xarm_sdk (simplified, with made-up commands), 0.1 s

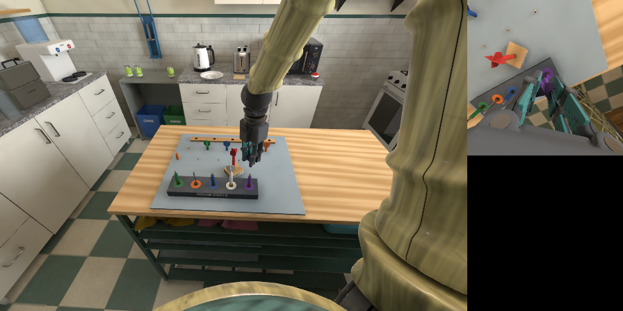R 578 -289 183, 0 0 -100, -94 -34 0, 23. Base. Head -23 41. Camera 128 -33 636, 70 -29 -66, -38 -92 0
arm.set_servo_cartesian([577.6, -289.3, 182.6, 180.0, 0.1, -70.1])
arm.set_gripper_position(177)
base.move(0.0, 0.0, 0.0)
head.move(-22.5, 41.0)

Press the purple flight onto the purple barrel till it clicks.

arm.set_servo_cartesian([566.6, -283.7, 185.5, 179.7, 0.3, -70.1])
arm.set_gripper_position(0)
base.move(-0.1, 0.0, 0.0)
